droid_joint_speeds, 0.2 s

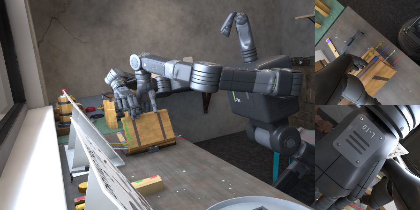R joints 97 18 -64 56 119 -79 -57, 602 -1 148, -3 31 -95, -9 95 31, 35, tips 15 22 124, 23 72 125, 6 73 126, -10 40 67, -21 39 60. L joints 112 4 -82 66 102 -98 -31, 516 -16 141, 2 50 -86, 9 86 50, 96, tips 15 9 124, 21 -102 125, 4 -103 126, -13 -103 121, -28 -102 104. Torso joints 171. Base. Camera 793 1083 390, -26 -95 -18, -95 28 -12

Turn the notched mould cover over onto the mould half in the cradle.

[0.00, 0.00, 0.00, 0.00, 0.00, 0.00, 0.00, 0.64, 0.000, 0.000, 0.000, 0.000, 0.000, 0.000, 0.000, 0.000, 0.000, 0.000, 0.000, 0.000, 0.000, 0.000, 0.000, -0.01, -0.01, 0.00, -0.01, -0.01, 0.01, 0.01, 0.00, 0.000, 0.000, 0.000, 0.000, 0.000, 0.000, 0.000, 0.000, 0.000, 0.000, 0.000, 0.000, 0.000, 0.000, 0.000, 0.000, 0.000, 0.000, 0.00]
